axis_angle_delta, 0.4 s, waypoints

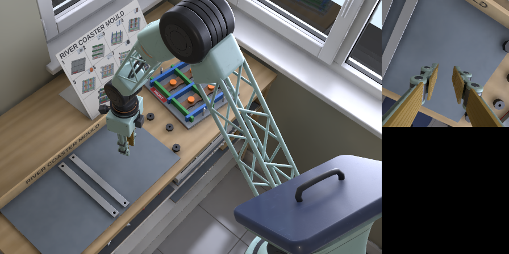R 698 -11 887, 0 -2 -100, 36 -93 2, 33. Camera 72 567 2289, 30 -47 -83, -76 -65 9

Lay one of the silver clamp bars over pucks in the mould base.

position: 0.5 13.9 -1.6; rotation: 0.05 0.00 -1.00 20.1
